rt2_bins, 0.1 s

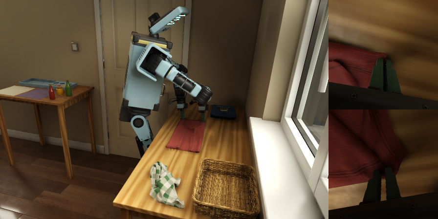R 402 -82 794, 14 -12 -98, 39 92 -6, 10. L 260 -12 786, 14 -12 -98, 41 91 -6, 3. Base. Camera -158 -1637 1508, 15 92 -37, 99 -15 3

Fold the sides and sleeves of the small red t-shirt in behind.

0 128 130 128 127 129 129 211 128 128 128 128 128 128 255 128 128 128
